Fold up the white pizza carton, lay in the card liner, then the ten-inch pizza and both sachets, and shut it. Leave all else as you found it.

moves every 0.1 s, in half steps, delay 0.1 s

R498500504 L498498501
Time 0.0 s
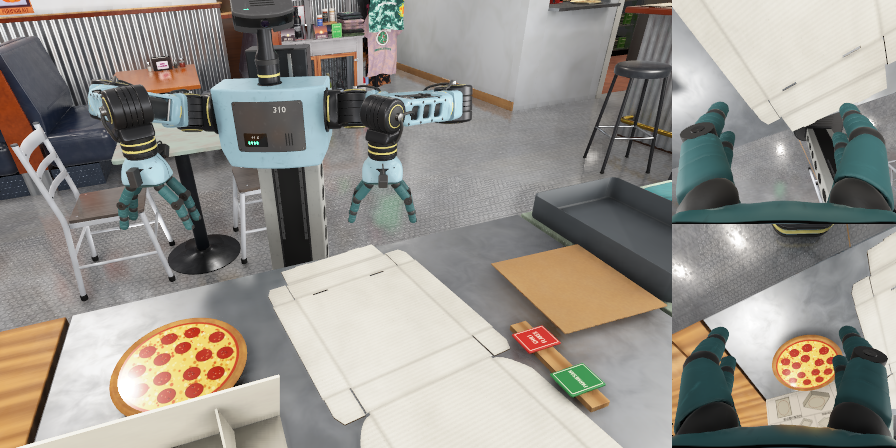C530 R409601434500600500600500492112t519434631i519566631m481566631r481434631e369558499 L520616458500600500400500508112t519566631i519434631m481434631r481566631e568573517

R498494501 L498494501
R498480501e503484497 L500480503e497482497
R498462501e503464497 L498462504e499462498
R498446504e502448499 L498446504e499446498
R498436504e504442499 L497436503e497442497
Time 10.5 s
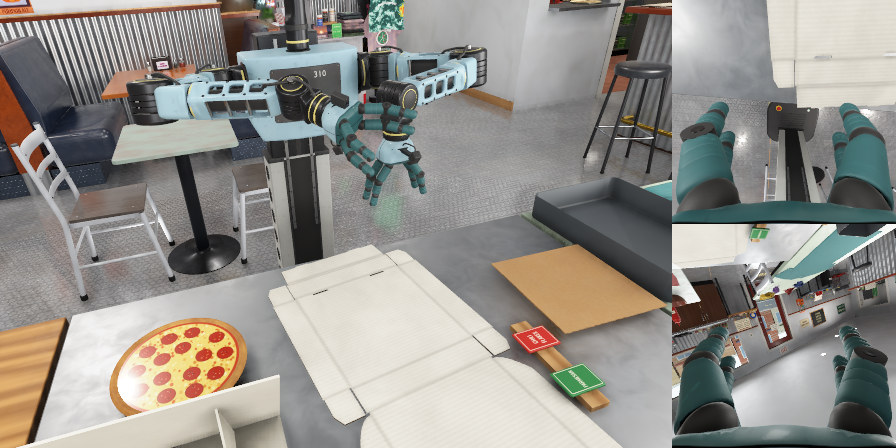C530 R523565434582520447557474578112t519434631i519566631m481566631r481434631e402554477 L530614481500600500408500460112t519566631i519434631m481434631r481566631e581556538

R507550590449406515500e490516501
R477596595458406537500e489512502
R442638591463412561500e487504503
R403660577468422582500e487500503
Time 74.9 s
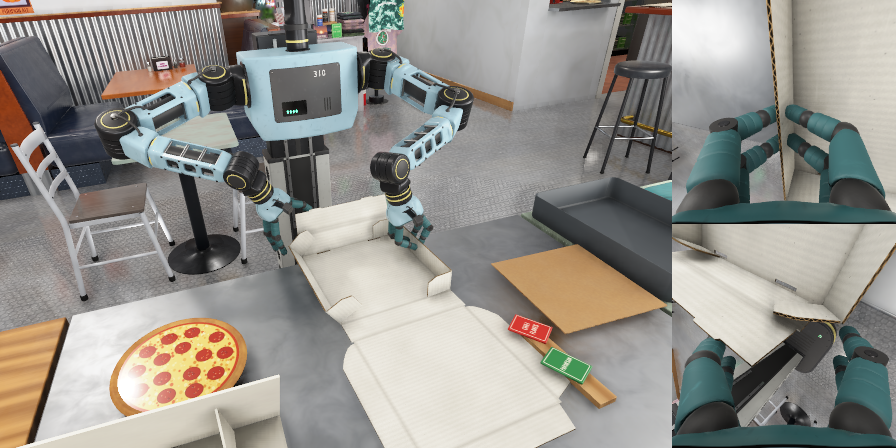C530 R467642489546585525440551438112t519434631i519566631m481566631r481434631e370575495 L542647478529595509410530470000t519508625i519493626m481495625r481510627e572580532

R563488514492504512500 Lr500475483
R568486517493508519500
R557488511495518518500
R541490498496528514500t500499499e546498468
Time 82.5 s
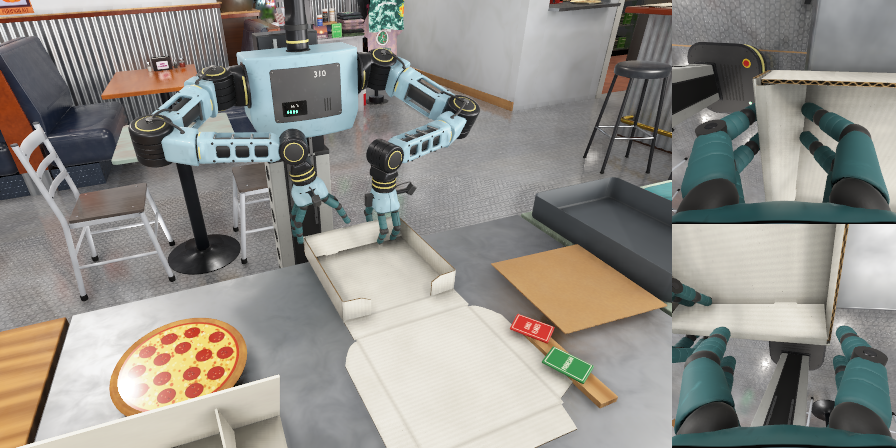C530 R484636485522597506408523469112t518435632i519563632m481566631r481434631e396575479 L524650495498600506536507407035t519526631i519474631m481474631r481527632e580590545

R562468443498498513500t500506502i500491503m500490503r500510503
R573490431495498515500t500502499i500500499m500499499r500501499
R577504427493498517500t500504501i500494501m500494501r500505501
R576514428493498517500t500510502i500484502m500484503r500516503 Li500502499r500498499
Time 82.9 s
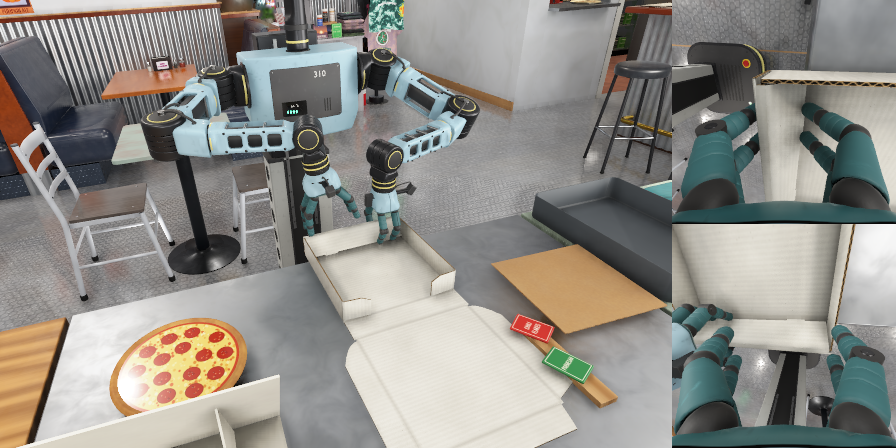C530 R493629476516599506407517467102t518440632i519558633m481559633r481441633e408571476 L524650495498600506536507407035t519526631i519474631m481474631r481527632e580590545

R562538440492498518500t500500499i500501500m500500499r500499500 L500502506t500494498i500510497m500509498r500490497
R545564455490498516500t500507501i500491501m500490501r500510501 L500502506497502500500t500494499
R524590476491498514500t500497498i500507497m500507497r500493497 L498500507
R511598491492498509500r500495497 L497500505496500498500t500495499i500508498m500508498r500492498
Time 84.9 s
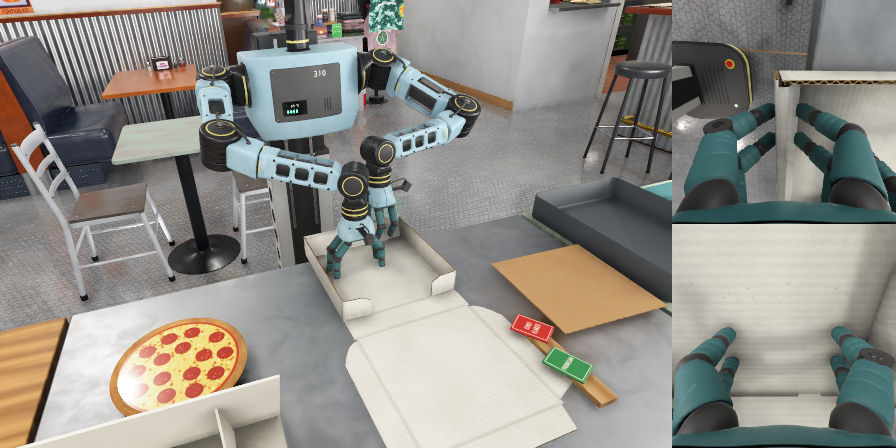C530 R506653464500600499407500464099t518442631i519557631m481562630r481439630e433580479 L523651498503600492536492407016t519518629i519486628m481485628r481518630e582590548

Rm500495501r500503501 Lt500486494i500518491m500519491r500476488
Lt500485494i500519491m500520491r500475488
Rr500504501 L500498500i500520491m500521490r500474487
L500498500501500502500t500484493i500521490m500522489r500473486
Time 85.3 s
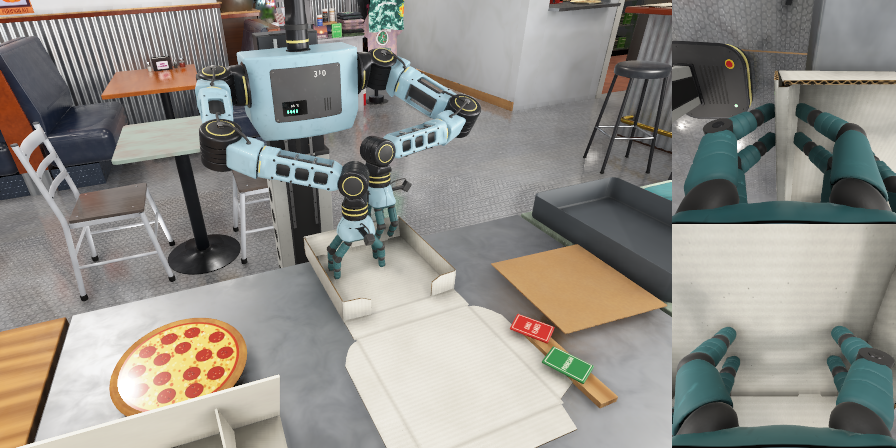C530 R506653464500600499407500464099t518442631i519558631m481559630r481440631e433580479 L523651498503600492536491407016t519518629i519486628m481485628r481518629e582590548

Rm500496502r500504501 L503498500504500502500t500492497i500511495m500512495r500486494
Rr500505501 L504498502505502503500t500501500i500500499m500499500r500501500
Rt501502501 L506498500t500502500i500498500m500498500r500502500
Rm500495501r500506501 L504500499503500500500t500504500i500496500m500496500r500504500
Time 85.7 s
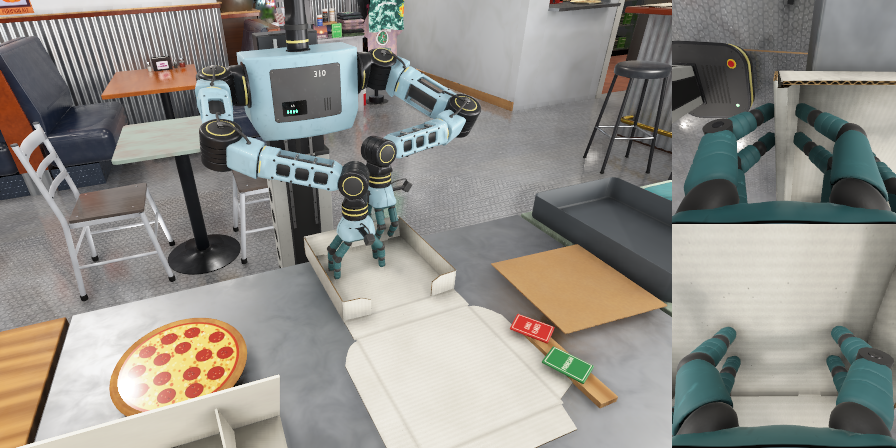C530 R506653464500600499407500464099t519442631i519557631m481558631r481440631e433580479 L523651498502600494536494407017t519518629i519485628m481485629r481518630e582590548

L503500497t500503500
L502502496i500498500m500498500
Rt500503501
L500502497
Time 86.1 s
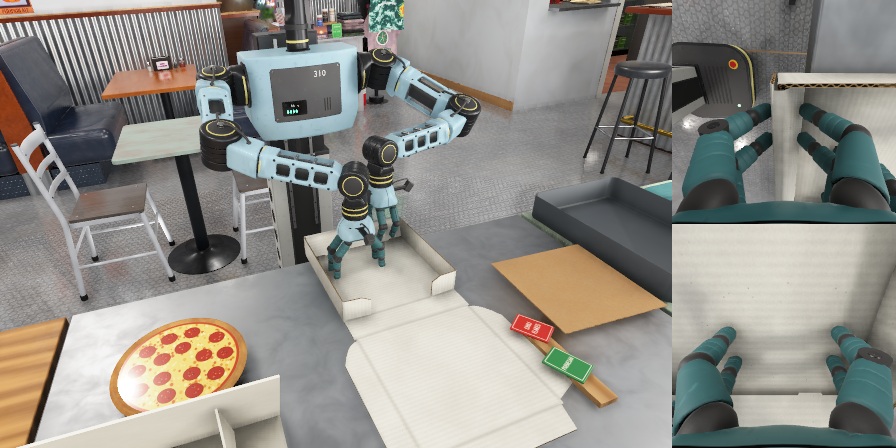C530 R506653464500600499407500464099t519442631i519557631m481558631r481442631e433580479 L524650497502600495536494407026t519523629i519481629m481481629r481523630e582590548

Rr500505500 L500502497
L502502496
Rr500505501 L502502496504500502500
Rt501503500m500494501 L502502496512500505500
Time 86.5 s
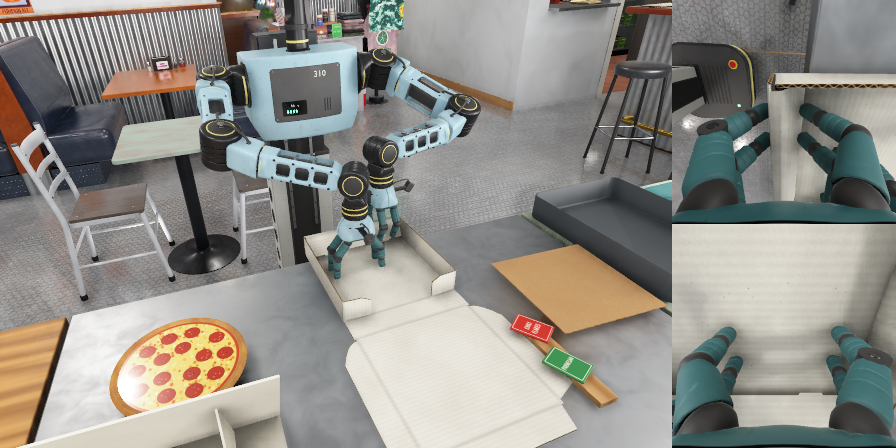C530 R506653464500600499407500464099t518442631i519557631m481558631r481444631e433580479 L524650497502600495536495407027t519523629i519480629m481480629r481523630e582590548

Rr500503501 L502504496519500507500r500499500
L500504497524500509500
Rr500502501 L500504497519500507500t500498501i500505500m500505500r500494499
L499504498t500492499i500514497m500514497r500485496
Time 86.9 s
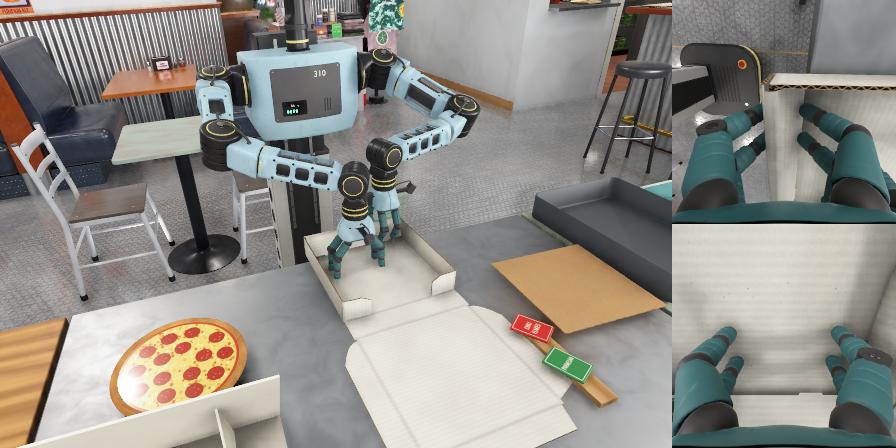C530 R506653464500600500407500464098t519443631i519557631m481557631r481444631e433580479 L524651497498600504536504407028t519523629i519479629m481479629r481523630e581590546

Rt500503501r500502502 L498502501501500502500t500484495i500525490m500525490r500474490
L498502501496500498500t500479491i500533482m500533482r500467483
L498500501m500531482r500471485
Rt499502501r500502501 L498500501495500497500t500484493
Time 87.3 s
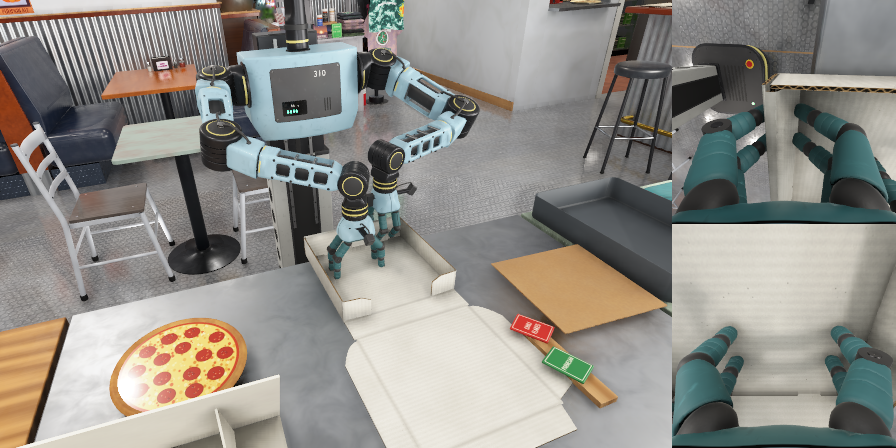C530 R506653463500600500407500464097t519444631i519557631m481556631r481444631e433580479 L524651497497600508536508407016t519517628i519484629m481484629r481516629e580590546

Rm500496502r500501501
Rt499501501m500497502 L499496498493500498500t500488495i500525485m500526485r500476486
R495518504t499500500 L499494498493500498500t500491496i500521487m500522487r500480488
Rm500497501 L499494498493500498500
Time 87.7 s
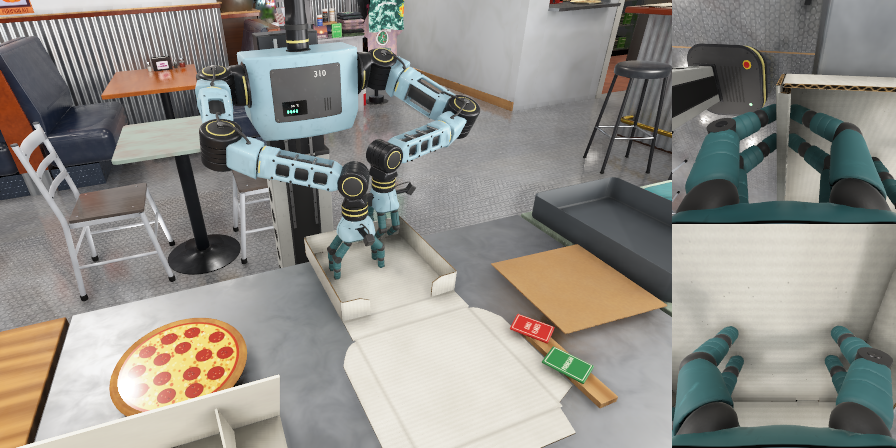C530 R506653463500600500406500465097t519444632i519557631m481556631r481444632e433580479 L524651498498600505536505407004t519511626i519491626m481490626r481510627e581590547

L497494500495500497500i500521488
Rt500499500 L498494501495500497500r500479488
Rr500500499 L498494501493500498500
Rm500498501 L497494503490500498500
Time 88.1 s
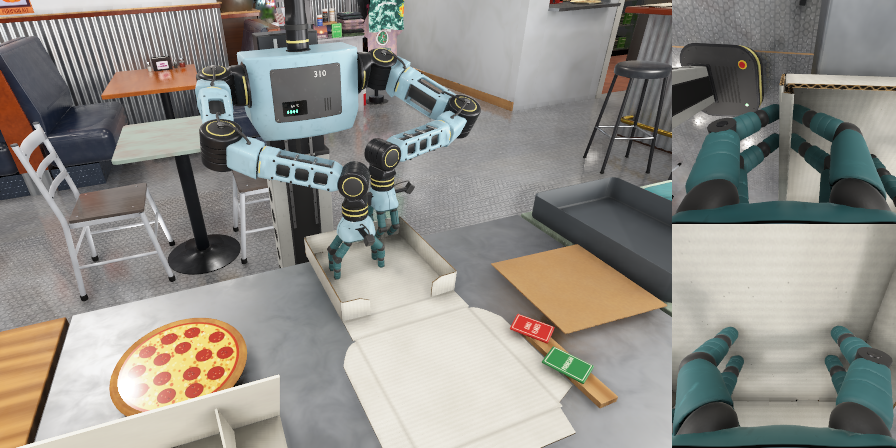C530 R506653463500600500406500465097t518444632i519557631m481556632r481444632e433580479 L524651498500600501536501407004t519511626i519492626m481491626r481511627e581590547

Rt500499499i500501499 L496494501488502495500r500478487
Rm500498500 L496494501488502495500m500521488
L498494501485500495500i500519488
Rt500498500r500499501 L497494503481500493500t500489495m500520488
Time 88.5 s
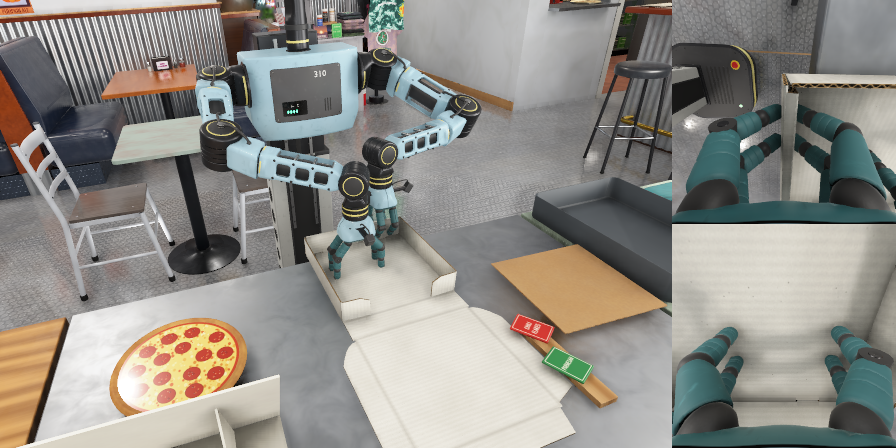C530 R506653463500600500406500465097t518444631i519557631m481557631r481443631e433580479 L524651498502600495535495407004t519512627i519492626m481492626r481511628e582590548

Rm500499501 L497494503476500491500
L497494503475500490500i500519489r500477486
L497492503474500491500
L497492503474500491500
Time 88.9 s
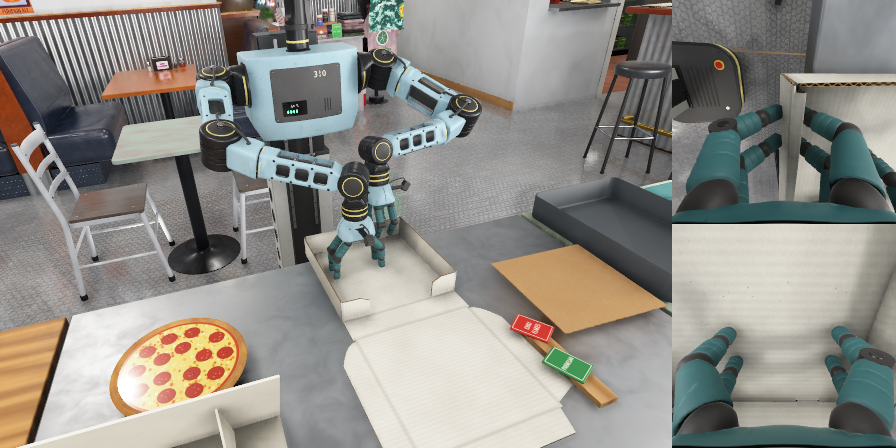C530 R506653463500600500407500465099t518442631i519558631m481556631r481443631e433580479 L524651498507598483535481408004t519512627i519493626m481492626r481511628e583591550

Rr500499500 L497492503479500492500t500488494m500519489r500476485
Li500518490
Ri500500501 Li500517490
Rm500500501 L497494500497500500500
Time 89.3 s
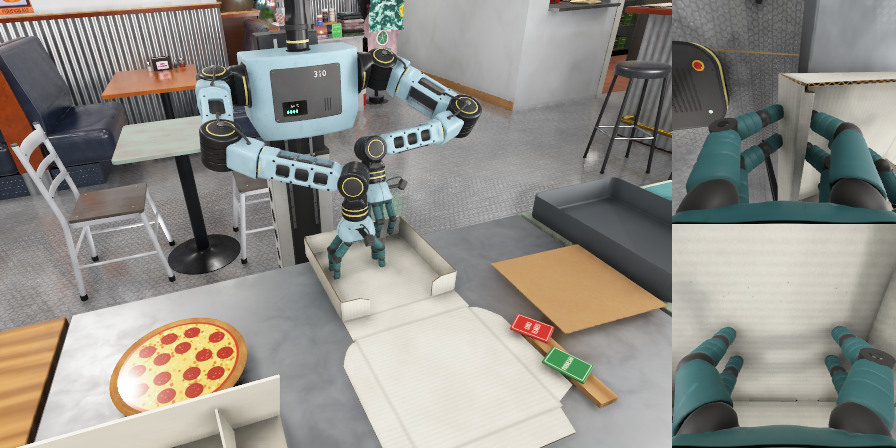C530 R506653463500600501407500465099t518442631i519558631m481556631r481443631e433580479 L523651499511595471534469411004t519513628i519493626m481492626r481512628e583592552

Rr500498500
hold
Ri500499500 Lt500487493i500517491m500518490r500475484
Rm500501500
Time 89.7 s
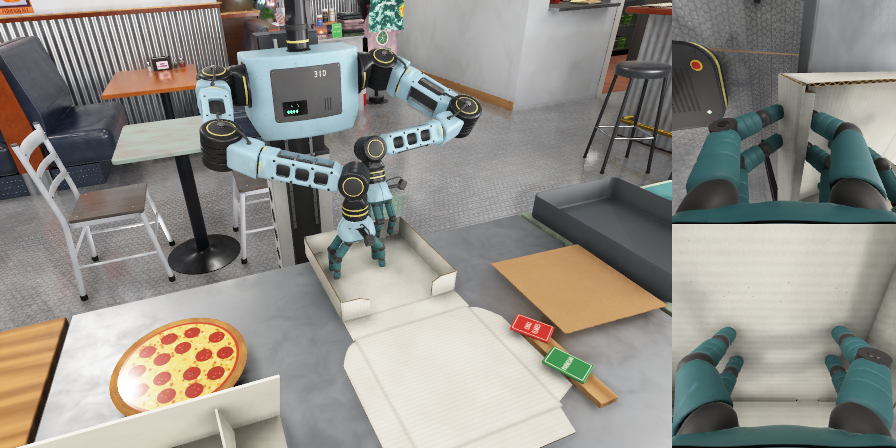C530 R506653463500600500407500464100t518442631i519558631m481557632r481444631e433580479 L523651499511595470534468412004t519513628i519493626m481492626r481512628e583592552

R496514501t500500501
R504494486
R510474470m500501499r500497500 L499492498500500500500
R517470459t500501500 L502496490510500502500
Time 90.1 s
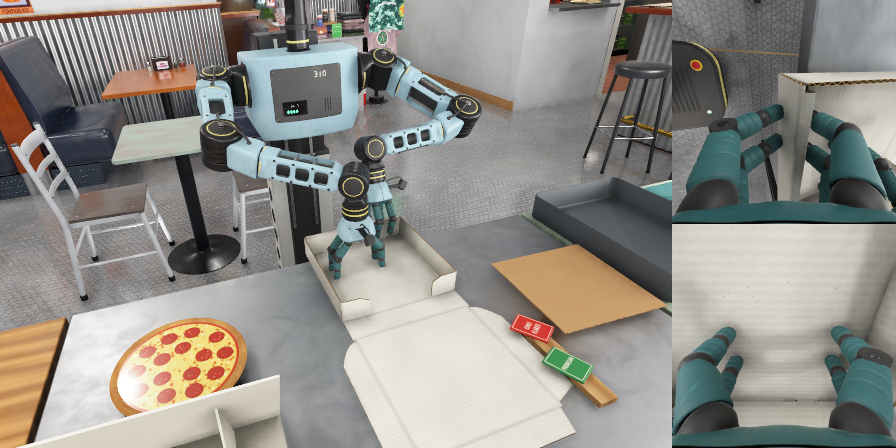C530 R506652463500600501407500464099t518442631i519557631m481557632r481443631e433580479 L523651498511595470534468412004t519513628i519493626m481493626r481512628e583592552

R518474460t500502500i500495501m500497501r500505501 L508500479522500507500i500516492m500517492
R512486474t500506501i500488502m500489502r500513502 L512500474530500510500
R505494488t500499500i500501500m500499500r500500499 L513500470532500512500
Rt500498499m500503499r500497499 L509500474533500514500
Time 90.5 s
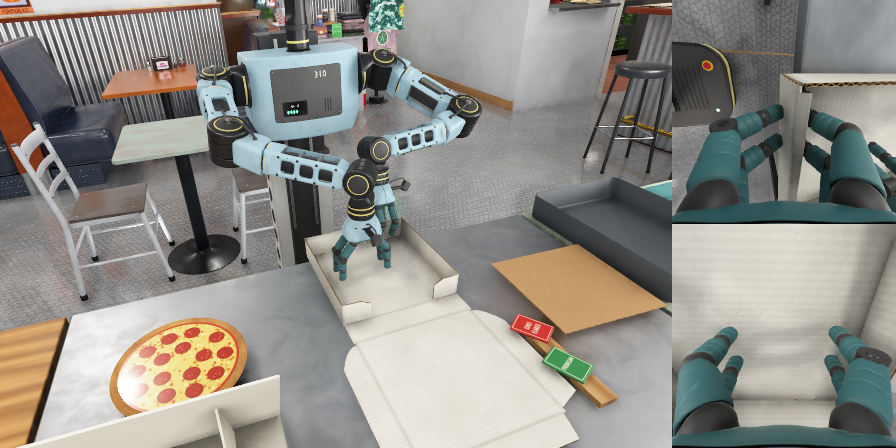C530 R509649456499600500407500464093t518444632i519553632m481554632r481445632e438578480 L525651495508598481535479409004t519513627i519493626m481492626r481512628e583590550

L506498479530500513500t500490496i500513494m500514493r500481489
L501496489521500508500t500497499i500505498m500505498r500494497
Lt500502500i500500499m500500499r500502500
L500496500t500503500i500498499m500498499r500503500
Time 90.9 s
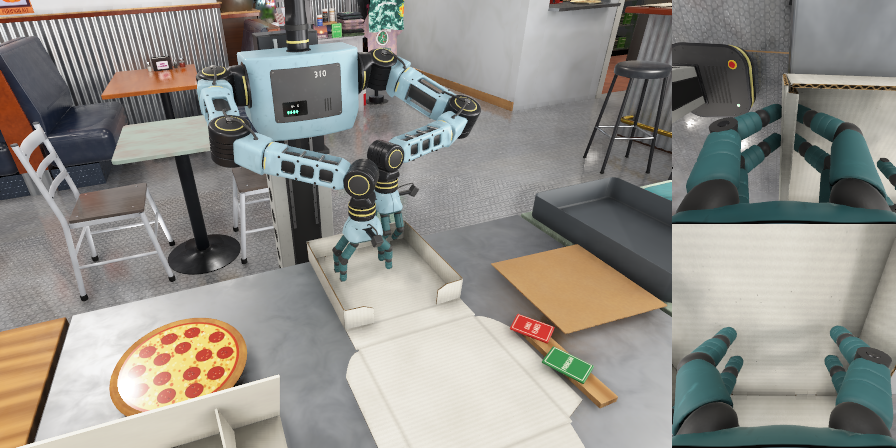C530 R509648455500600500407500464098t518442631i519557632m481556631r481443631e438578480 L526651492501600499536499407004t519513627i519492627m481491627r481511628e580590546

L498496501500500500500t500502500r500502500
L498496501
L498496501
L498494501
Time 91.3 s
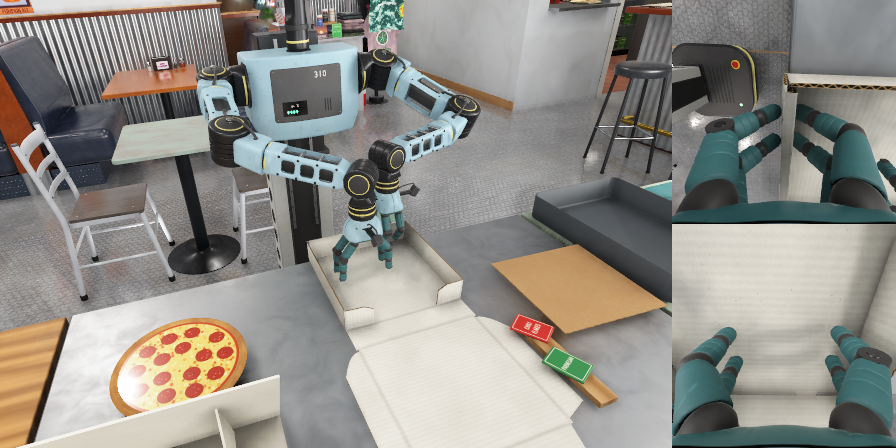C530 R509648455500600500407500464098t518442631i519557631m481557631r481443631e438578480 L526650492500600500536500407010t519516627i519490626m481489626r481515628e580589545

L498488501
L498462501m500501500
R498502501 L498436504
R498512501 L492424512t500499500
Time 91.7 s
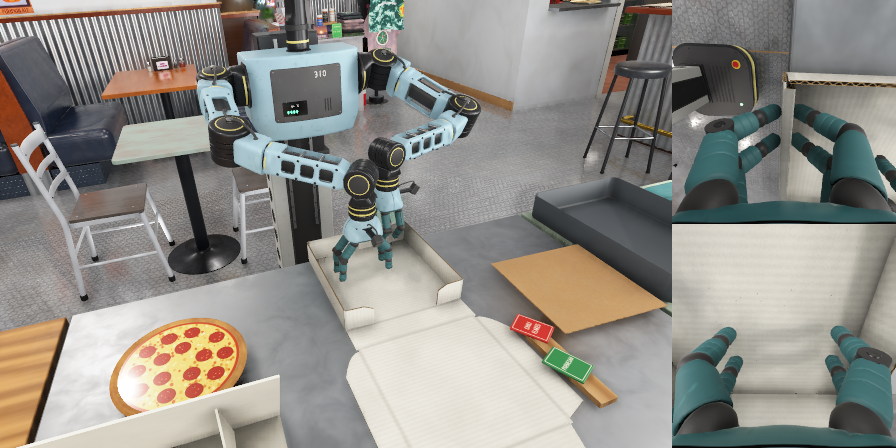C530 R509648455500600500407500464098t518442631i519557631m481557631r481443631e438578480 L526648492500600500536500407010t519515627i519490626m481489626r481514628e580589545

R498522501 L487430522
R497528503 L483462526i500499501m500498501r500501501
R497528503 L484494524t500503502i500494503m500494503r500504502
R498518501 L489520515t500505503i500491504m500492504r500505502
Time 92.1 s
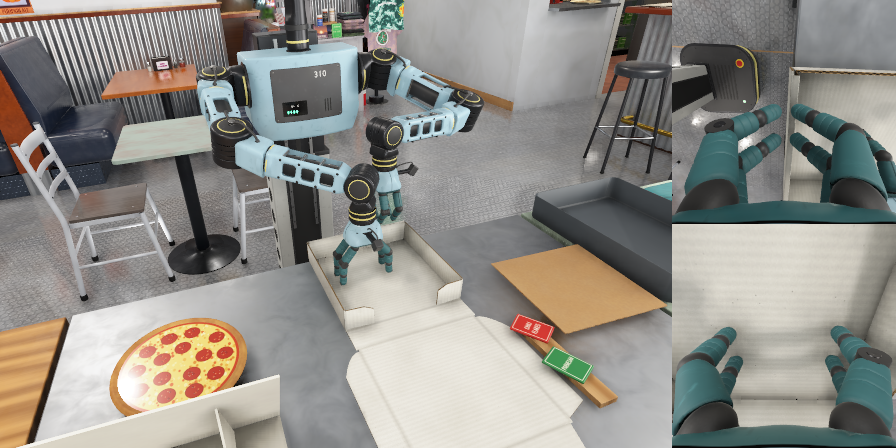C530 R509652455499600500407500464098t518442631i519557631m481557631r481443631e439579480 L524637494500600499536499407009t519515627i519490626m481489626r481515628e582585545

R498510501 L494530508t500506503i500491504m500492504r500505502e498506501
L497528503m500494502r500504501
L500522500i500496501m500496501r500503501
L502522499t500504501r500505501
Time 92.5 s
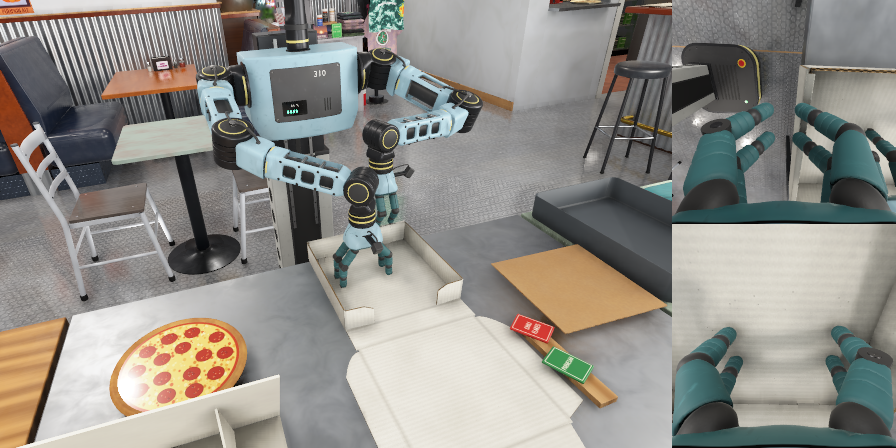C530 R509653455500600500407500464099t518442631i519558631m481557631r481443631e439580481 L523640496500600499536499407021t519518630i519481630m481481631r481518630e582586545

L502526499t500505502r500506502
L500526500t500506503r500508503
R498502501t501501500 L501520502t500507503
R498468501i500500499 L501494502t500508504r500510504
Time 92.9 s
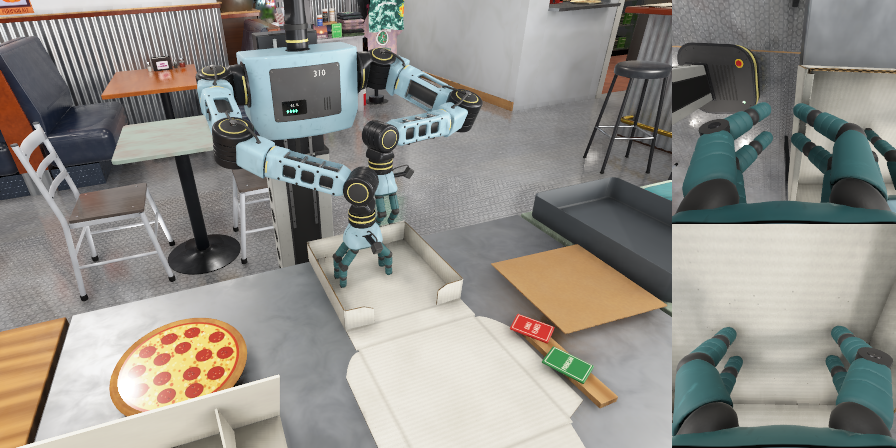C530 R509653455500600500407500464099t518442631i519558631m481557631r481443631e440580481 L523640496501600498536498407022t519517629i519479631m481479631r481516629e582586545

R497426500 L501464502t500509504r500511504
R490392498 L502434499t500509503r500511503
R474382501t499499500 L497414503t500503500r500505501
R443396502i500500501 L497422505t500497499m500499500r500498499
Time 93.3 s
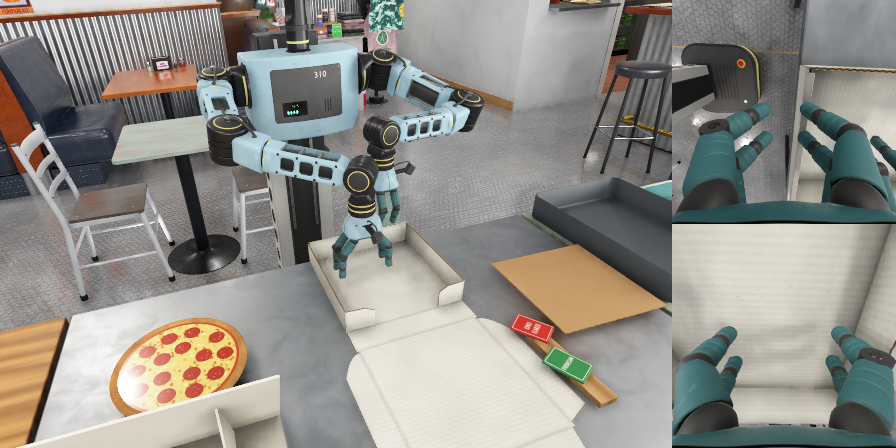C530 R509644455500600500407500464098t519443631i519557631m481557631r481442631e437575479 L524636496500600500536499407031t519526633i519479631m481479631r481526632e582584545

R416416499 L495442504r500495499
R397436495 L498466501
R391446491 Lt500498499
R404458494
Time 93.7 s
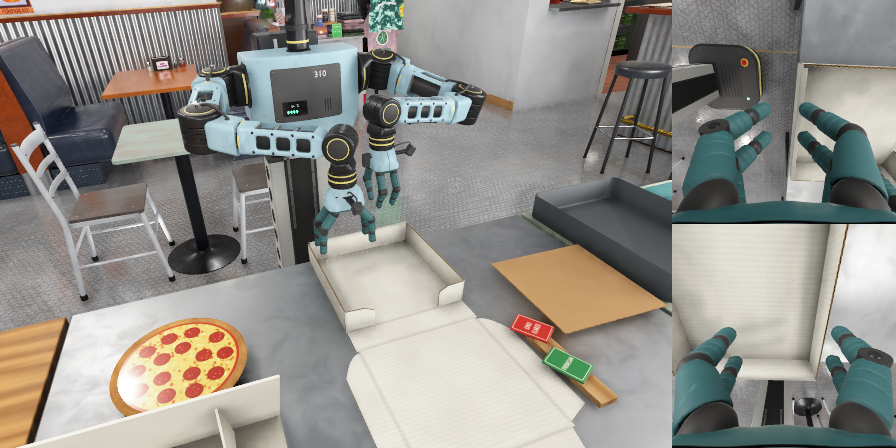C530 R497628454500600499407500464099t518442631i519558631m481557631r481442631e423568475 L523624496500600499536499407028t519523632i519479631m481478631r481523632e583580543

R428468497e438478502
R457480500
R480490502
L498500501
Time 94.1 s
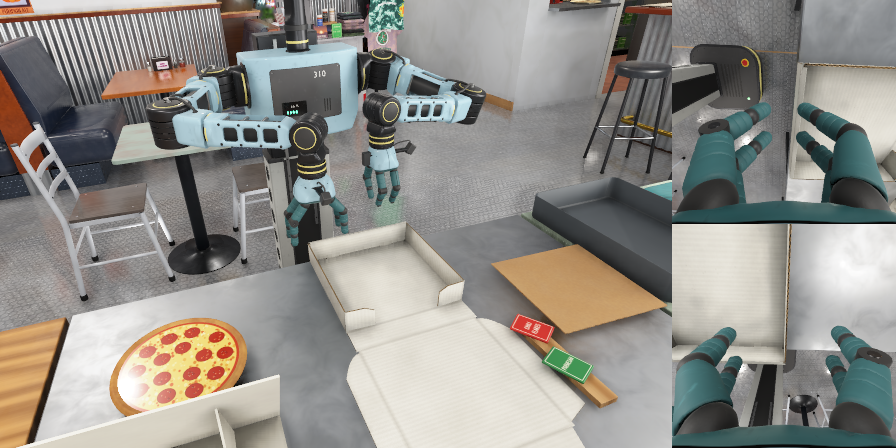C530 R484622453500600499407500464099t518442631i519557631m481557631r481442631e410565475 L523624496500600500536500407027t519522631i519479631m481478631r481522631e583580543

L498500501
hold
hold
B502502500
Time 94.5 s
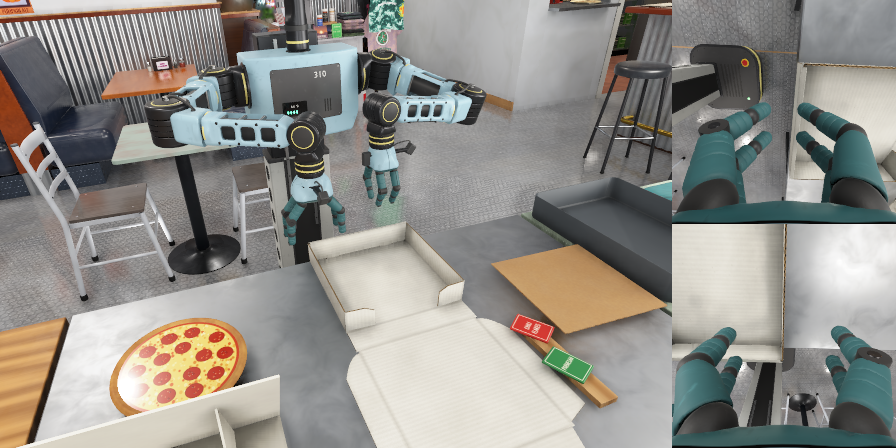C530 R483622453500600500407500464099t518442631i519557631m481557631r481442631e409564475 L523624496500600500536500407027t519522631i519479631m481478631r481522631e582580543

B507509500
B515519500
B523528499
B529536499
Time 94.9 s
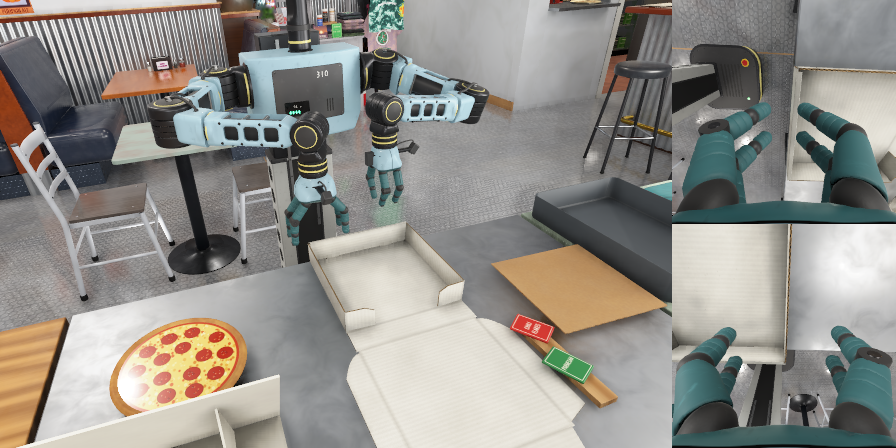C530 R486621452500600500407500464099t518442631i519557631m481557631r481442631e415564473 L527623495501600500536499407027t519522631i519479631m481478631r481522631e587580541

B533543499
B537548499
B539549499
B539549500
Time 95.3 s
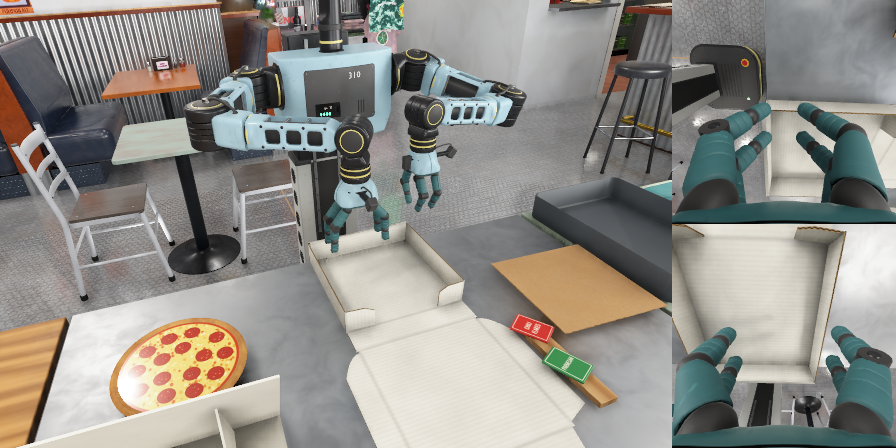C530 R509622444500600500406500465099t518442631i519557631m481557631r481442631e436564466 L549624487500600500535500406027t519522631i519479631m481478631r481522631e609580533

B538547500
B535544499
B529538499
B523530499
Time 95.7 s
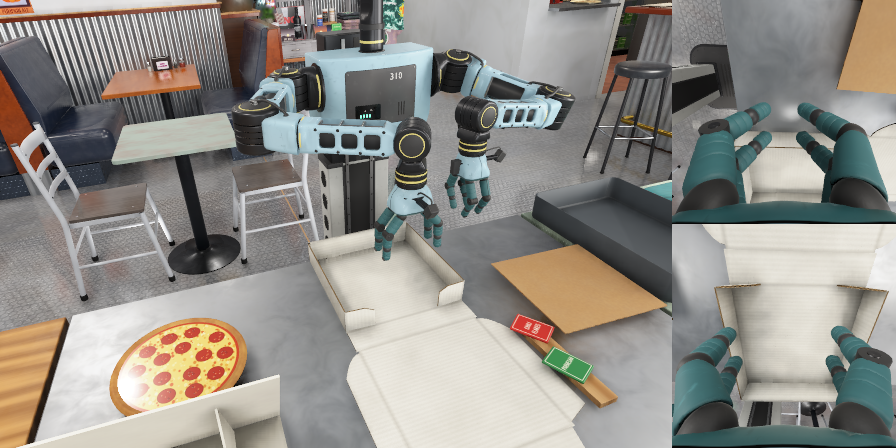C530 R534622435499600500406500465099t518442631i519557631m481557631r481442631e461564457 L575624477500600500535500406027t519522631i519479631m481478631r481522631e634580524

B517521500
B509511500
hold
hold
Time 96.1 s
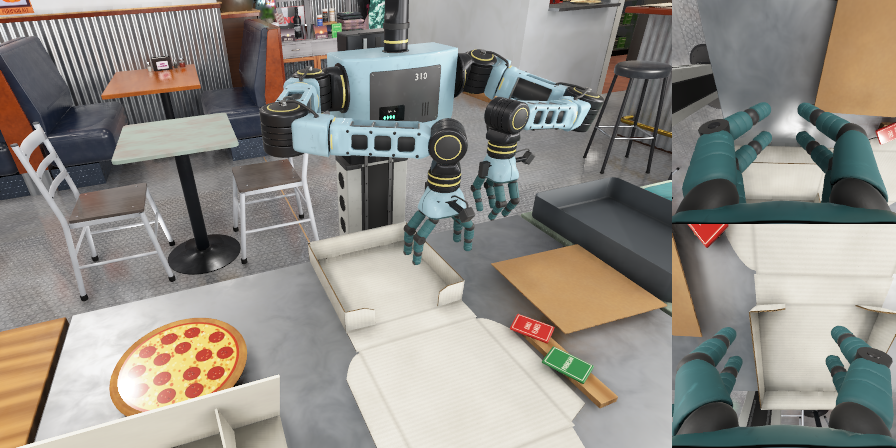C530 R546622431499600500406499465099t518442631i519557631m481557631r481442631e472564453 L587624474500600500535500406027t519522631i519479631m481478631r481522631e646580520

hold
hold
hold
hold
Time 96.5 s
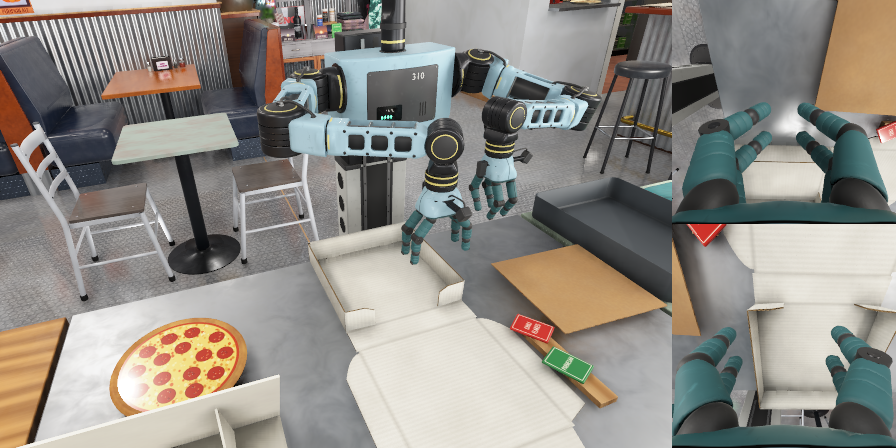C530 R545622431500600500406500465099t518442631i519557631m481557631r481442631e472564453 L586624474500600500535500406027t519522631i519479631m481478631r481522631e645580520

hold
hold
hold
hold
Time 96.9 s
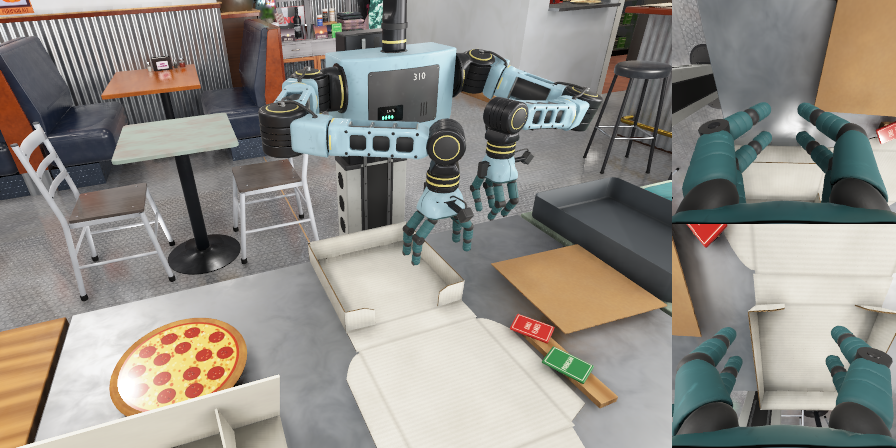C530 R545622431500600500406500465099t518442631i519557631m481557631r481442631e472564453 L586624474500600500535500406027t519522631i519479631m481478631r481522631e645580520

R514502498502500493500t500503500i500497500m500497500r500503500 L507486508498514504500t500503500i500497500m500498500r500502499
R527502498504500486500t500506501i500493501m500492501r500509501 L515474514497530505500t500505500i500495500m500495500r500504499
R537504497505502482500t500505500i500497500m500495500r500505500 L523468520495540507500m500496500r500504500
R541504496505502482500t500505500i500497500m500495500r500505500 L528470523497544508500t500505500i500495500m500495500r500505500
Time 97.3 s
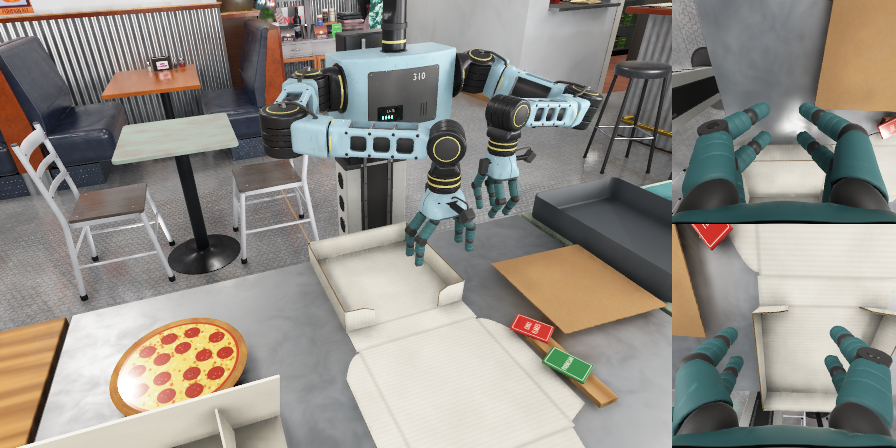C530 R548622431503600501406503465094t518445631i519555632m481555631r481445631e473565453 L587622474498600499528500404031t519524631i519477631m481476631r481524631e647579522

R543504497507502481500t500504500i500497499m500497500r500503500 L531476526497544508500t500503500
R543504494506502479500t500505500m500496500r500504500 L534482529494544508500t500504500i500495500m500495500r500505500
R540506494506502479500t500504500i500497500m500496500r500504500 L535488531494544508500
R541504496506500479500t500505500i500496500m500496500r500504500 L535492531494544508500t500504500i500495500m500495500r500505500
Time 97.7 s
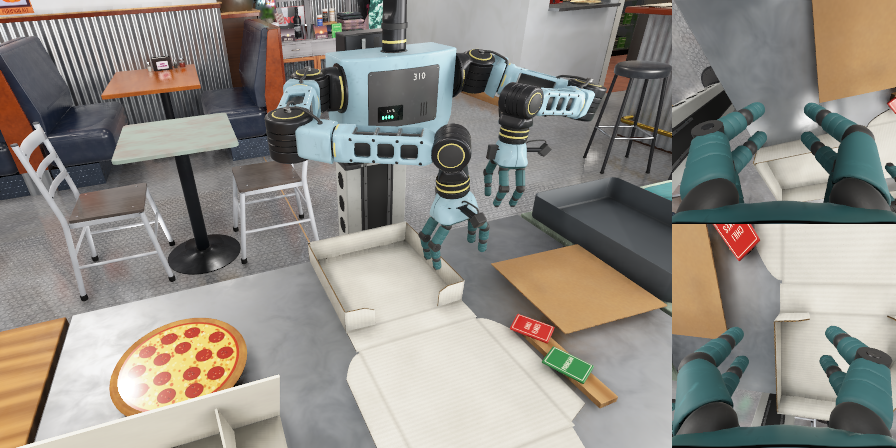C530 R555623430514599505407515467084t518451631i519551631m481550631r481450631e475567453 L592618478493600497502497400041t519529631i519472631m481472631r481529631e652577530

R541506496506500479500t500504500i500495500m500496500r500504500 L535494531492544507500r500503500
R541506496506502479500t500505500m500496500r500505500 L536496529492542507500t500504500i500495500m500495500r500504500
R540506494506502479500t500504500i500496500m500496500 L536498529492542507500t500503500m500497500r500503500
R540506494506502479500t500505500i500495500m500496500r500505500 L538498531492544507500t500505500i500495500m500496500r500505500
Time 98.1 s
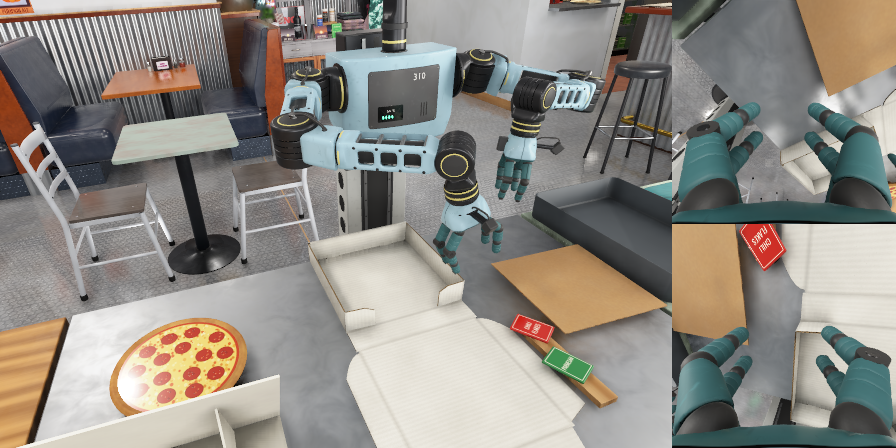C530 R563624429526596509409527468074t518456631i519546631m481545631r481455631e478570453 L598616483487599495476492403050t519533631i519467631m481467631r481533631e657575541

R540506494506502479500t500505500i500495500m500496500r500505500 L538498531491544505500m500497500
R540508497506502479500t500505500i500495500m500495500r500505500 L536498532490544506500t500505500i500496500m500495500r500505500
R540510497506502479500t500504500i500495500r500505500 L535500531490542506500t500503500
R539512495506502479500t500505500i500495500m500495500r500505500 L536500529488542505500t500504500i500496500m500495500r500505500
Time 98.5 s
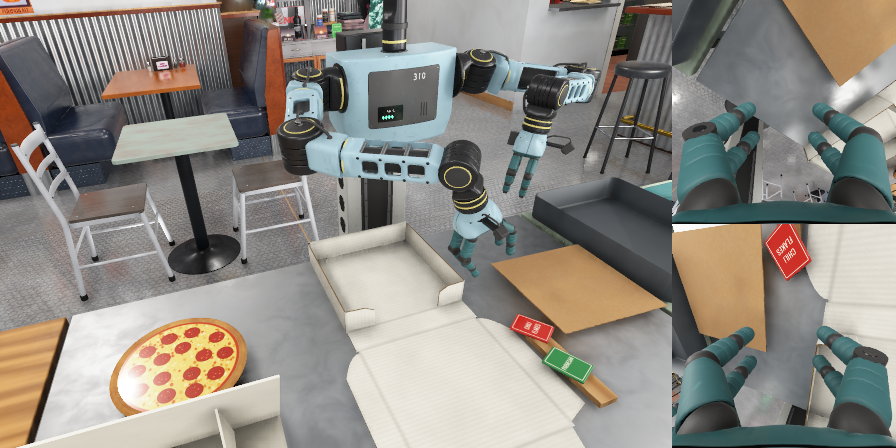C530 R571625428537592512413539470063t518462631i519541631m481541631r481460631e481574454 L605616489482598494452486414059t519538631i519462631m481463631r481537631e660572553

R539512495507502481500t500504500i500495500m500495500r500505500 L535500531488542505500
R537516494507500481500t500505500i500495500m500495500r500505500 L536498529488542505500t500504500i500495500m500495500r500505500
R536520495506502479500t500504500i500495500m500495500r500505500 L536498532487542506500
R531524496506502479500t500505500i500495500m500495500r500505500 L536498532486542505500t500504500i500495500m500495500r500505500
